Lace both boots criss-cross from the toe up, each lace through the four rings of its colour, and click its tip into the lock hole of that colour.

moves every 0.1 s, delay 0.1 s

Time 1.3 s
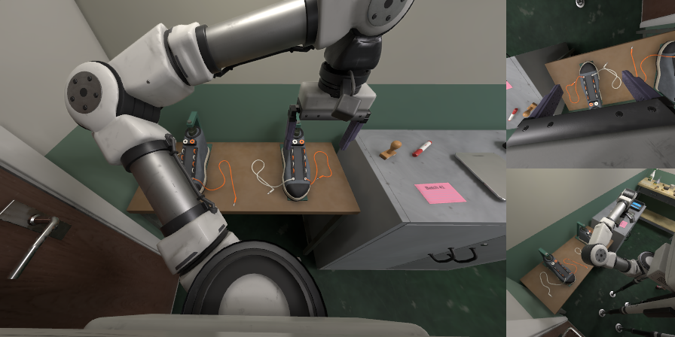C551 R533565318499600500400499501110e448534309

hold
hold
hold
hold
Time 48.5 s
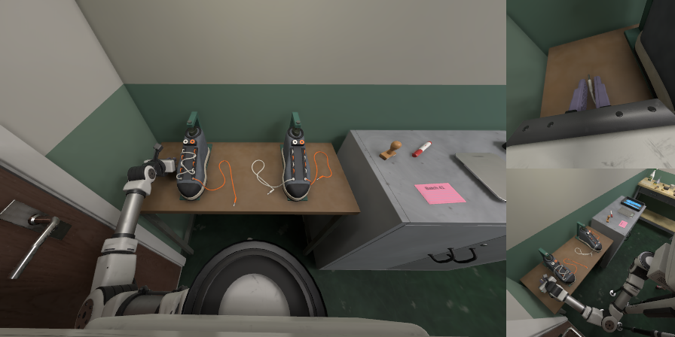C551 R404648385499557582600500501015e421620248

hold
hold
hold
hold
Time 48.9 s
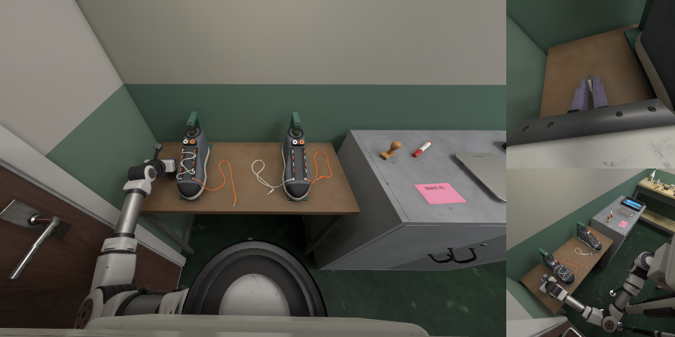C551 R404648385499557582600500501005e421620248

hold
hold
R499493500498500500500
R499478500495500500500
R500460500489500500500
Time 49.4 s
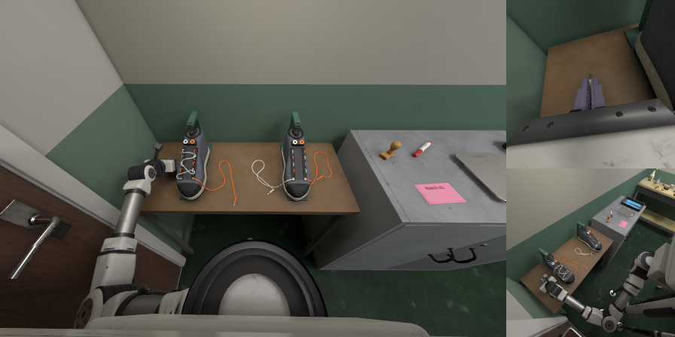C551 R404646385499559581600500501005e420617249

R500448500482500499500
R503442498478500499500
R507441494476500499500
R513443488475501499500
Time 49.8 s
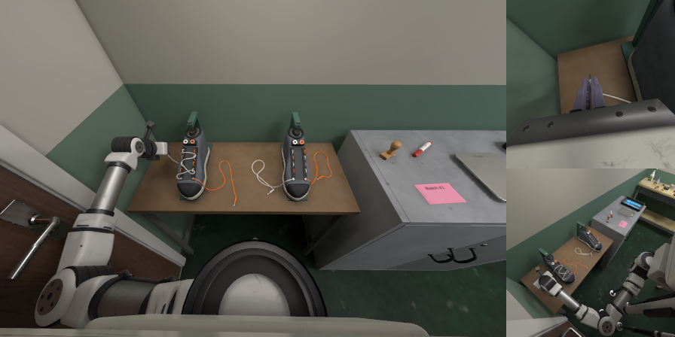C551 R405622383500580560600499501005e412592260

R520446482474501499500
R526453478474501500500
R530463478473500500500
R533477483472500499500
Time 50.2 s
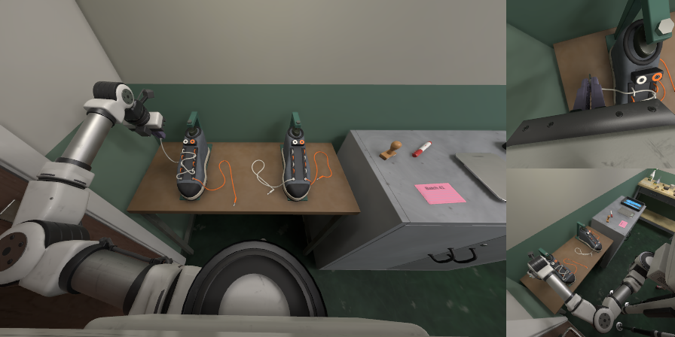C551 R415602375501596527600499500005e413569272

R535492489471501499500
R534503494473501499500e522475542
R530508497478501500500e522476535
R522507499486500500500e517481524
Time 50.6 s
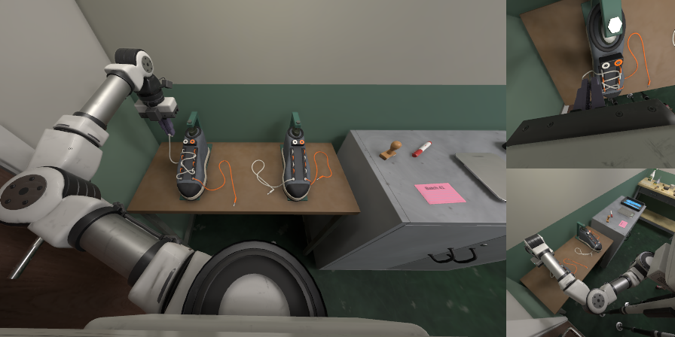C551 R429601372502599490600498499005e422557289

R512505500493500500500e509491511
R504502500e503495504
R501501500e501497501
R501501500500500500500
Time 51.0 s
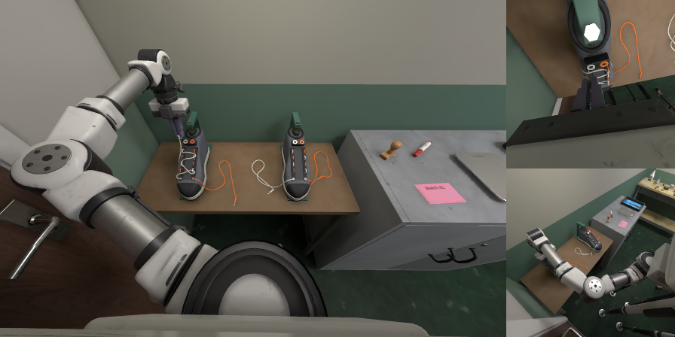C551 R432602372502599484600498500005e424554292

hold
hold
hold
hold
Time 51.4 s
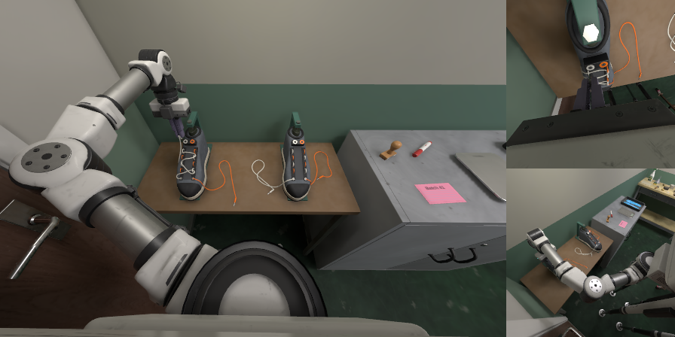C551 R433602372502599484600498500005e424554292

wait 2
R501504502
R503509503
R503511504
R501509504
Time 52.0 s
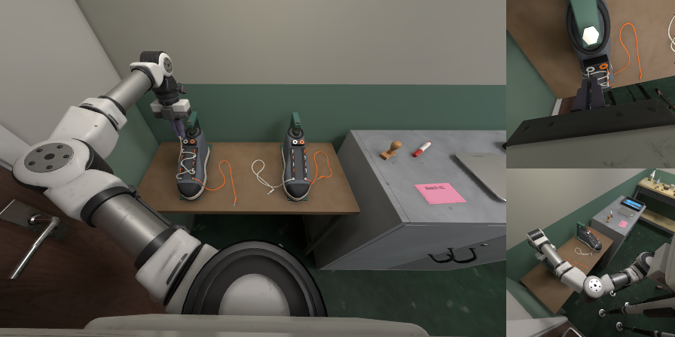C551 R433604373502599483600498500005e424555293

R500505503
R500504502
hold
hold
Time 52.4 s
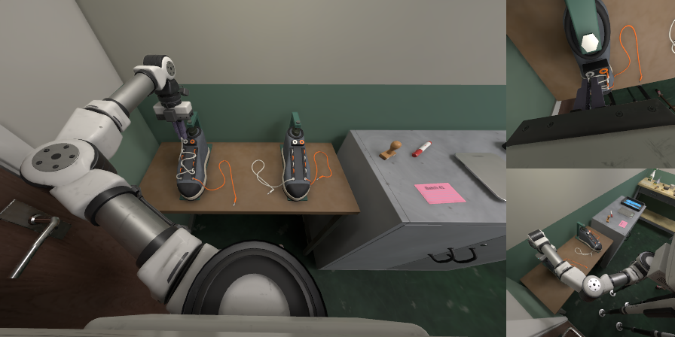C551 R433606374502599484600498500005e425556294

hold
hold
R499503501
R499505502499500500510
hold
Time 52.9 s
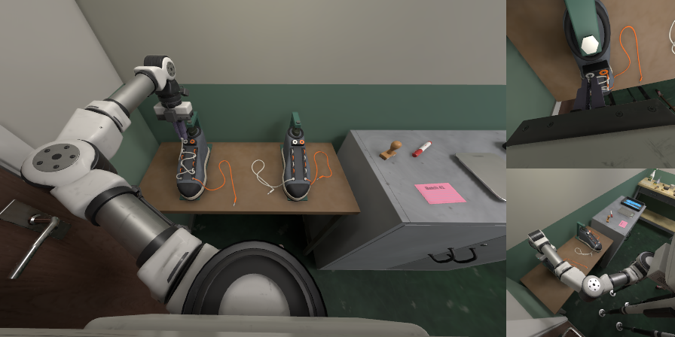C551 R434606374502599484600497500005e425557295

hold
hold
R500498498502500500500
R500492493512500500500
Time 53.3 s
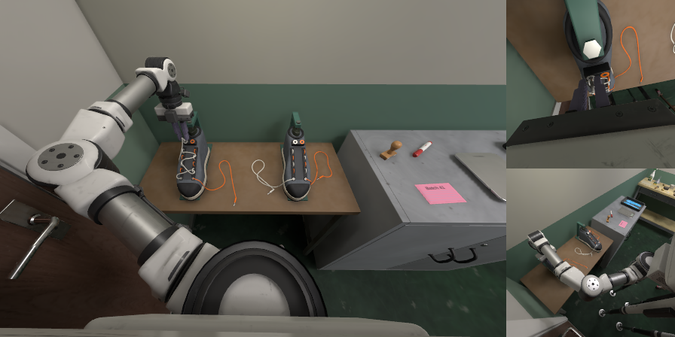C551 R433607375502599483600497500015e425557294

R500485488522499500500
R500486489527499500500
R501493495528500499500
R501499500529500499500
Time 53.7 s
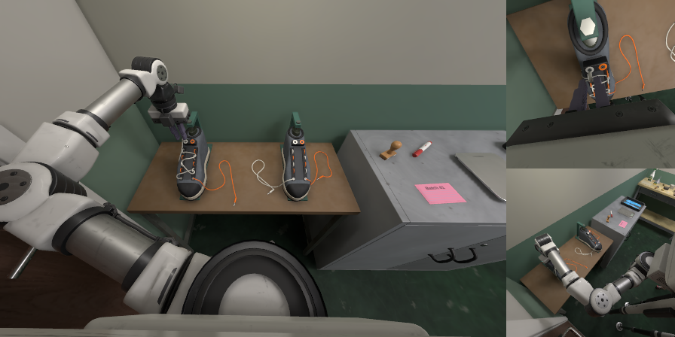C551 R433603371502599513600498500015e415558273

R501499500527499499485
R501498499517500499500
R500499500507500500500
R500501501501500500500
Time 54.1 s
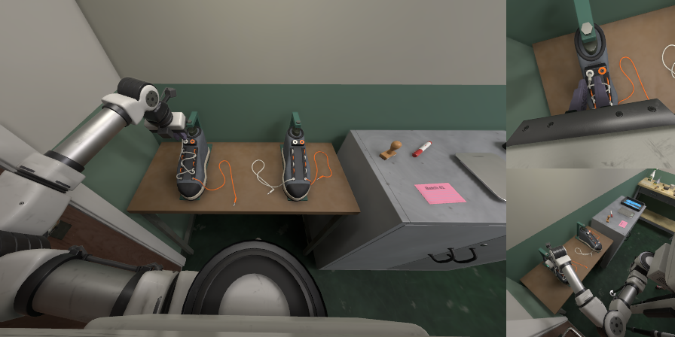C551 R434602371503590543600497499015e411564259

hold
hold
hold
R500504502
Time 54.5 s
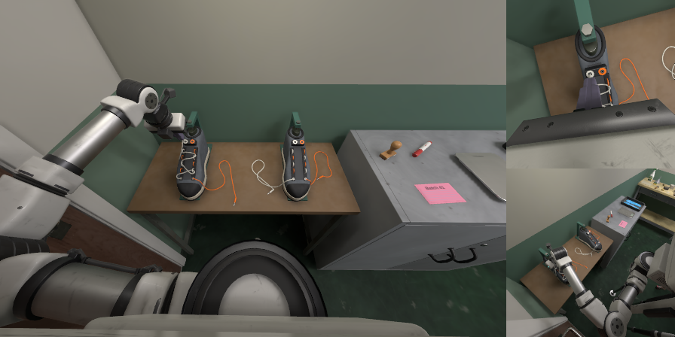C551 R434602371502590543600497500000e411564259

R500507504
R500510505
R501511505
R501513506
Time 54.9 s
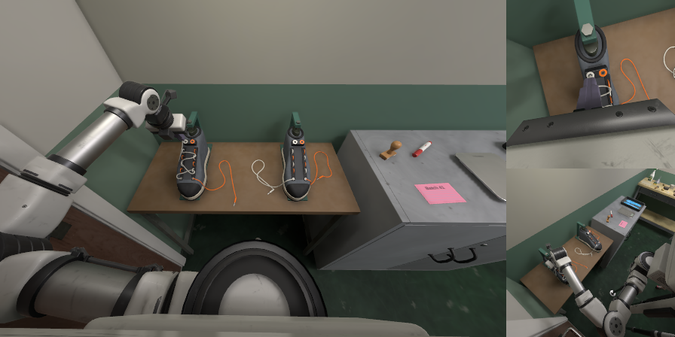C551 R433605372502590543600498500000e411565260

R501515506
R500512505
R500513505
hold
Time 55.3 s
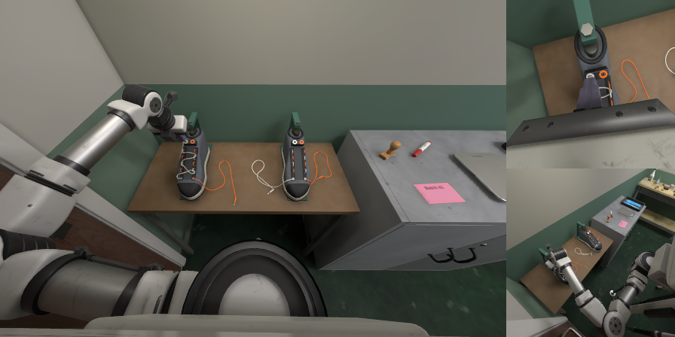C551 R434606373502590544600498500000e411566261

hold
R500506502
R500500499499500500515
R500499499
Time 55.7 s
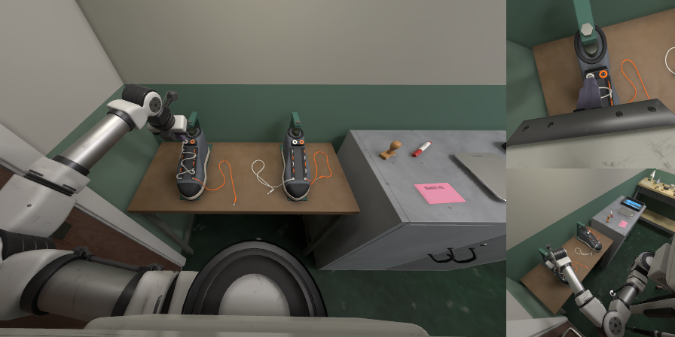C551 R434605372502590543600498500000e411565260

hold
hold
hold
hold
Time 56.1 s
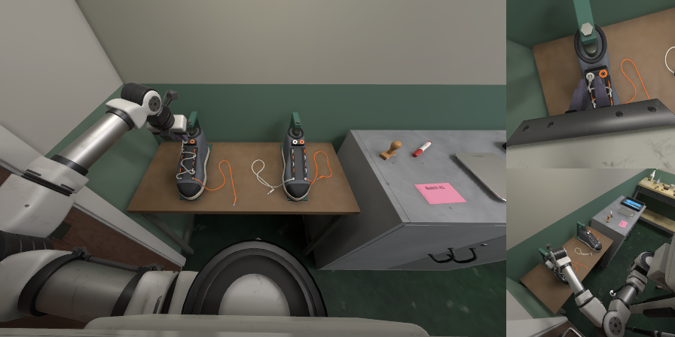C551 R434605372502590543600498500015e411565260

hold
R500504502
R501508504500500500485
R501507503
R500503501
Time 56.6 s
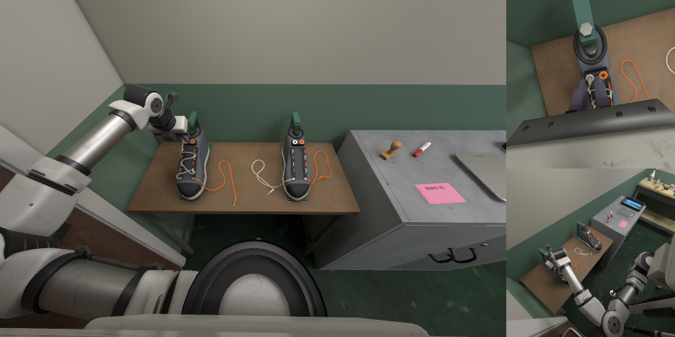C551 R434607373502590543600498500015e411566261

hold
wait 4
R500500499
hold
hold
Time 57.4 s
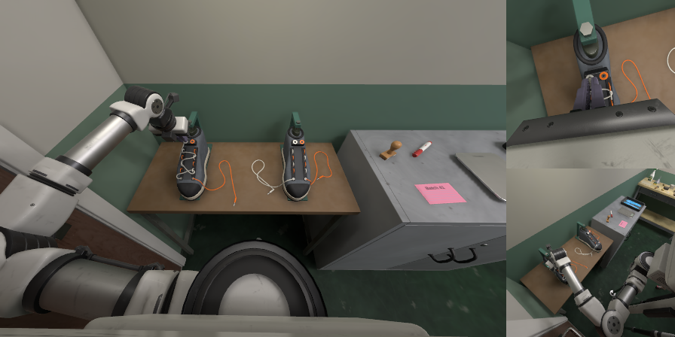C551 R434607373502590543600498500005e411566260

R500499499499500500510
hold
hold
hold
hold
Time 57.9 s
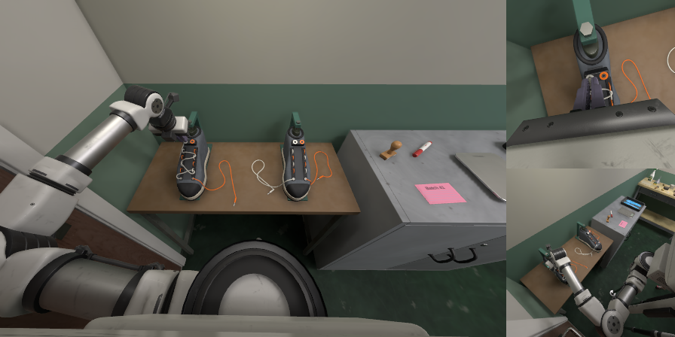C551 R434607373502590543600498500015e411565261

R500500500
R500497499
R500491496
R499485493
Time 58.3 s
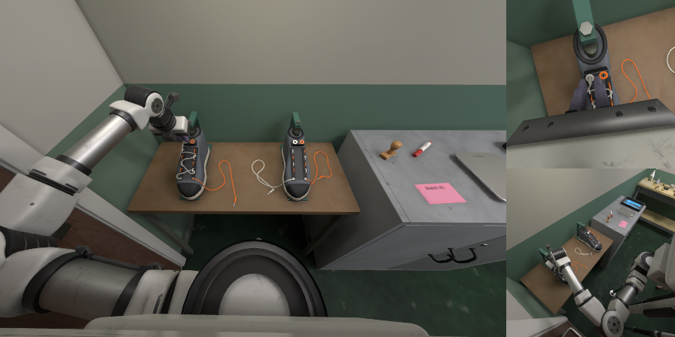C551 R434605372502591542600498500015e411565260

R499482491
R500484493
R500491496
R500497499
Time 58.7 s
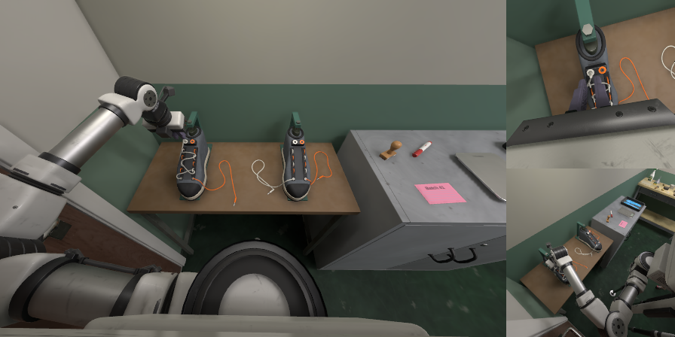C551 R434599369502591542600498500015e411562258

hold
hold
R510507494
R520513487
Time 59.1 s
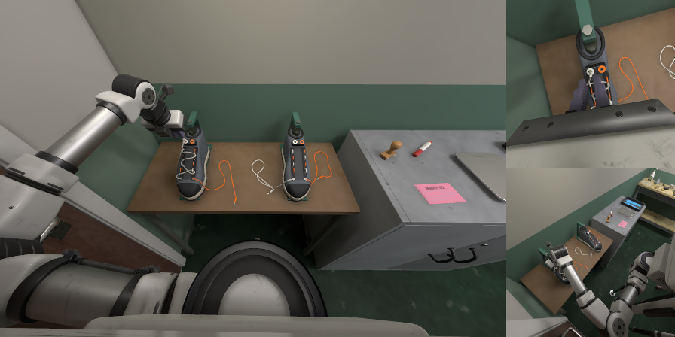C551 R436601368502591542600498500015e411562257

R528519481
R530520480500503499500
R528519482499513500500
R523516485497524501500
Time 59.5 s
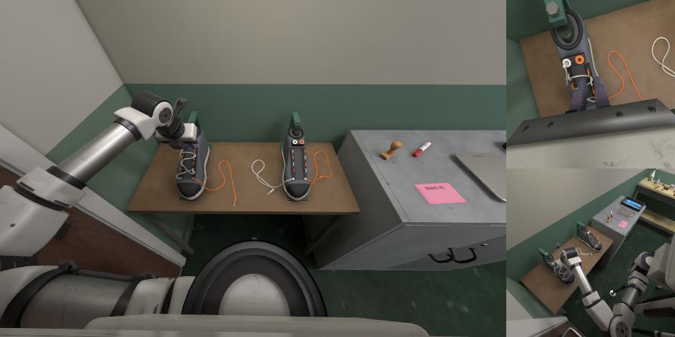C551 R446608361505591542600498493015e410565253

R519513488495533501500e498518502
R517512489494539502500e499517509
R517512489495541503500e500516513
R518512489495542504500
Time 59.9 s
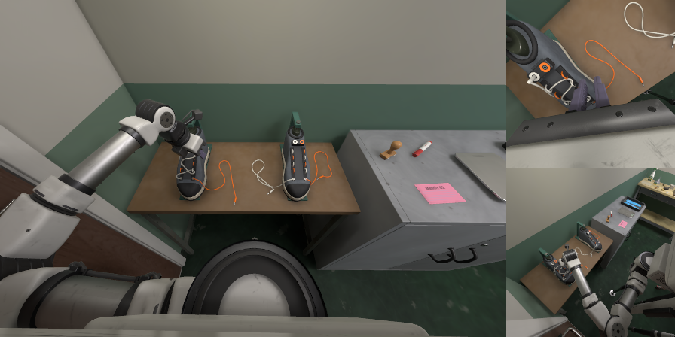C551 R454613356521593529583499444015e410572255

R518512489496542504500
R518512489496542505500
R517513488497543506500
R518512488498543506500
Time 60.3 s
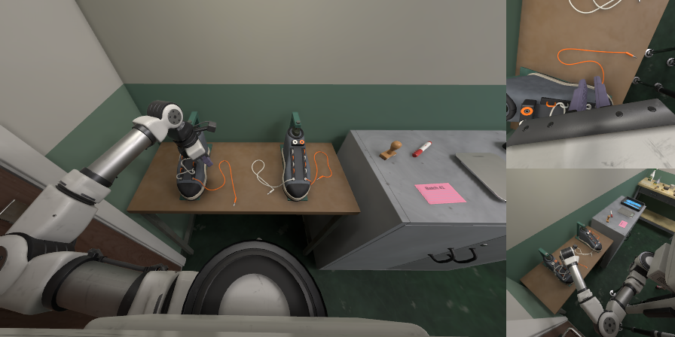C551 R462619351526596507529499404015e411574264

R518512488499543506500
R518512488500544506500
R516512489501544507500
R515511490502544506500
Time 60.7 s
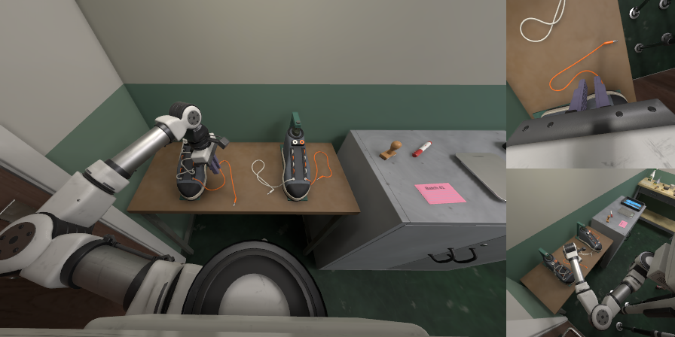C551 R468623346518598495475499403015e413575272

R514510491503545506500
R513510492504546505500
R515514490504543504500
R518518488505540503500
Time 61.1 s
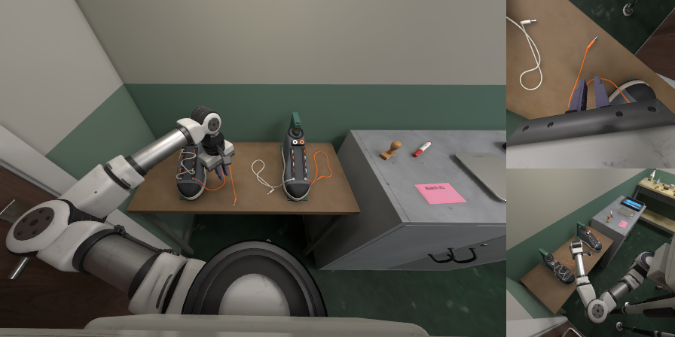C551 R474628343506599492422500437015e414576277

R518521489506540502500
R515522491506542502500e501513501
R512522492505537502500e501512501
R510521493504529501500e500512498
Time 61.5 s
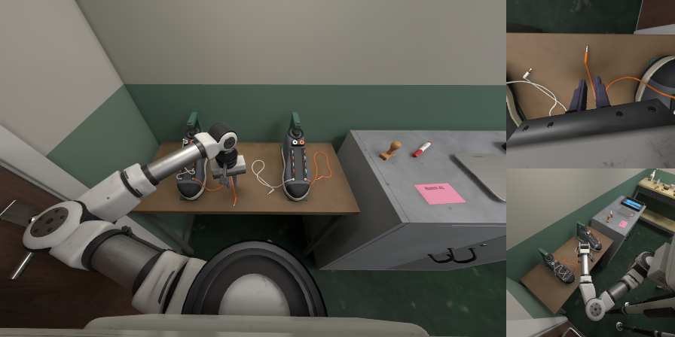C551 R481638338500600499400500494015e415580278

R506514496502517500500
R502505499501507500500
R500502500500502500500
R500500500
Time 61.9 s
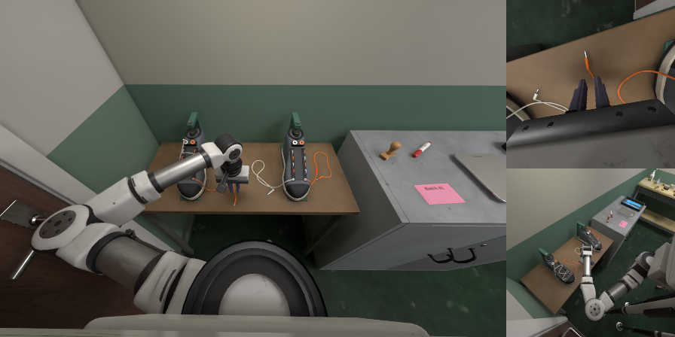C551 R482641338500600500400500505015e415583277

hold
hold
R500507495500502500500
R500515490500504500500
R500519490500505500500
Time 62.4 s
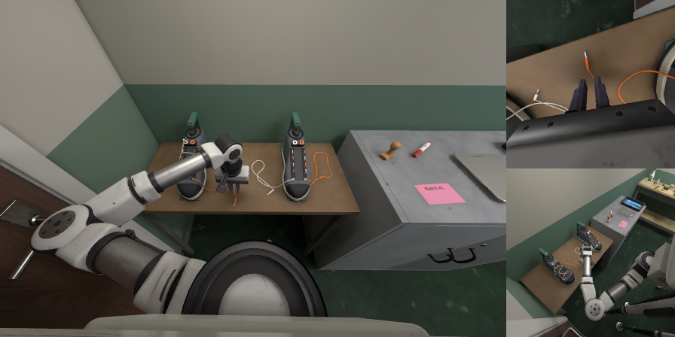C551 R482644336500600500400500507015e414584276

R501517493500505500500
R501513496500504500500
R500509499
hold
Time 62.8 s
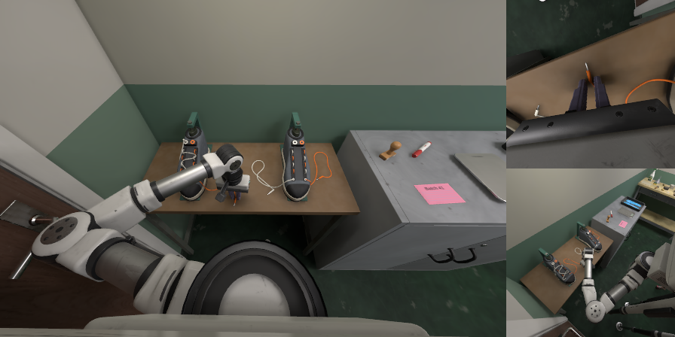C551 R482650334500600500401500513015e414587274

hold
R500501500500499500485
hold
R500501500500500500500
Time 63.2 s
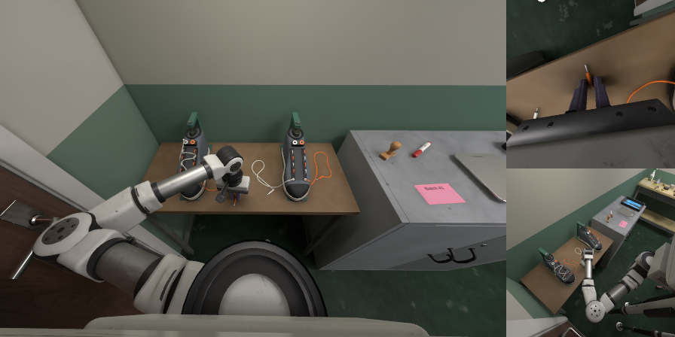C551 R482650334500600500401500512015e414587274

hold
hold
hold
hold
hold
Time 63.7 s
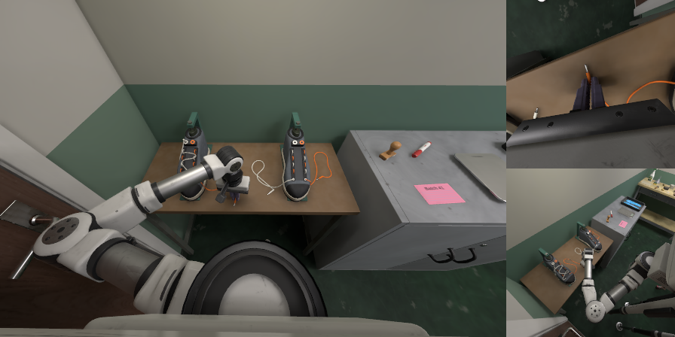C551 R482650334500600500401500513005e414587274

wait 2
R499492500502488500500
R498483500504476499500
R497479500506465499500e497502489
R497481500506459499500
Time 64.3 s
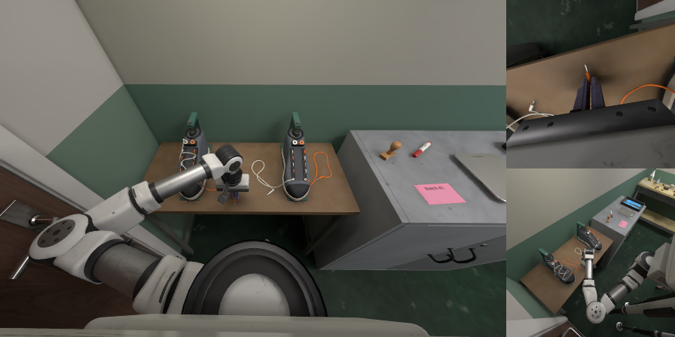C551 R481644334500600505401501483005e413586272

R497482501506455498500
R497482501507455498500
R496482501507455498500
R494483502506455498500e499503498
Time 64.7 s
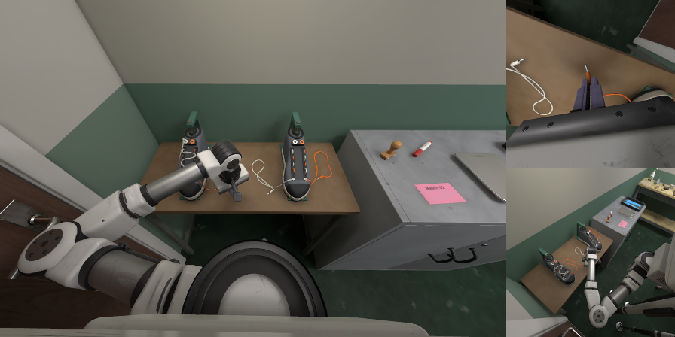C551 R480638334497599513425506434005e413586269

R491484502505454497500
R490485503505454496500
R488485504504454496500e498492499
R486486505504454495500e498480498
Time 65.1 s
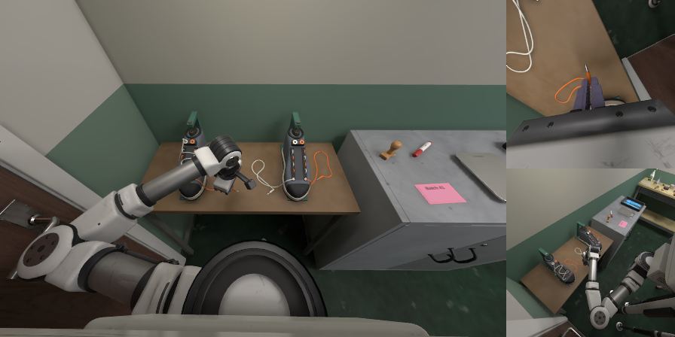C551 R477631335491598516481514403005e413586269

R484487505503454495500
R482487506503454494500
R481489507502455493500
R479490507502455492500e497481490
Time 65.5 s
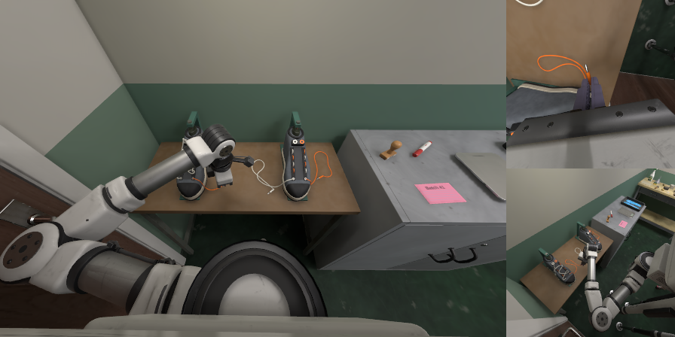C551 R470625337489598514545517413005e412581267

R479491507502455491500
R479491506502455491500
R481494507501456489500
R481496507500457488500
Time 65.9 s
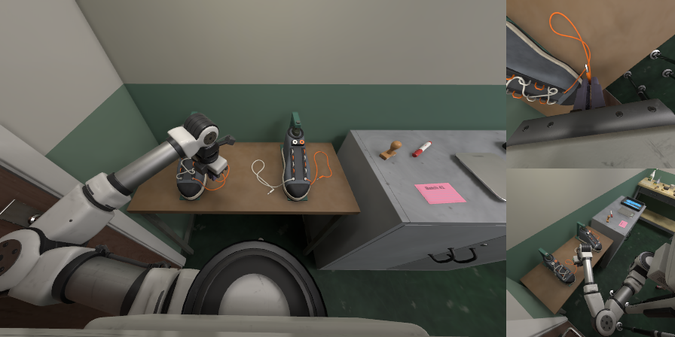C551 R461622340494599510590510458005e411577262

R482497506500457487500
R483498505500457486500
R484499505501458485500
R485501505501460484500
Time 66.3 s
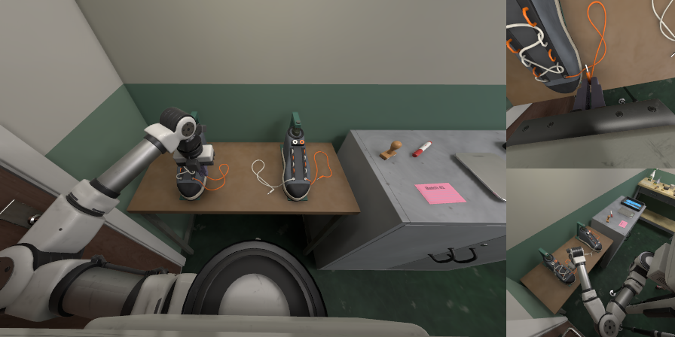C551 R454620342507599510598491519005e410582256

R486502505501461483500
R486504505501461483500
R486504504501461482500e503524477
R487504504501463481500e505527478
